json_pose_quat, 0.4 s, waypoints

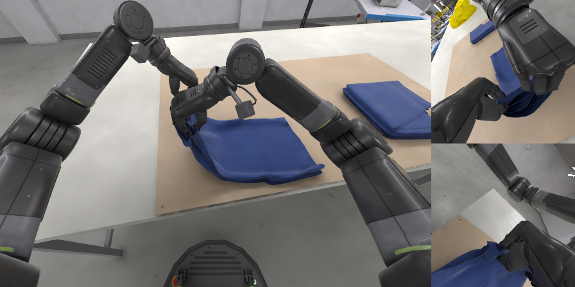R 429 75 145, 6 16 -98, -17 97 15, 0, tips 13 32 123, 21 46 124, 3 46 125, -13 48 121, -28 49 109. L 540 97 145, -12 13 -98, -18 97 15, 0, tips 16 -49 121, 20 -60 125, 4 -59 124, -13 -57 121, -27 -59 110. Base. Head 0 45. Camera 143 0 471, 60 0 -80, 0 -100 0
{"right": {"position": [0.429, 0.075, 0.145], "rotation": [0.038, -0.084, 0.993, 0.078], "gripper": 0.000, "thumb": [0.013, 0.032, 0.123], "index": [0.021, 0.046, 0.124], "middle": [0.003, 0.046, 0.125], "ring": [-0.013, 0.048, 0.121], "little": [-0.028, 0.049, 0.109]}, "left": {"position": [0.540, 0.097, 0.145], "rotation": [0.053, 0.093, -0.992, -0.070], "gripper": 0.000, "thumb": [0.016, -0.049, 0.121], "index": [0.020, -0.060, 0.125], "middle": [0.004, -0.059, 0.124], "ring": [-0.013, -0.057, 0.121], "little": [-0.027, -0.059, 0.110]}, "base": [0.000, 0.000, 0.000], "head": [-0.002, 0.784]}

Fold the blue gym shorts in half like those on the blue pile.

{"right": {"position": [0.436, 0.040, 0.186], "rotation": [0.035, -0.081, 0.989, 0.122], "thumb": [0.018, 0.063, 0.110], "index": [0.019, 0.031, 0.116], "middle": [0.005, 0.038, 0.120], "ring": [-0.013, 0.048, 0.122]}, "left": {"position": [0.549, 0.061, 0.185], "rotation": [0.055, 0.094, -0.989, -0.102], "thumb": [0.019, -0.070, 0.109], "index": [0.020, -0.045, 0.119], "middle": [0.004, -0.054, 0.122], "ring": [-0.012, -0.057, 0.122], "little": [-0.028, -0.059, 0.109]}}
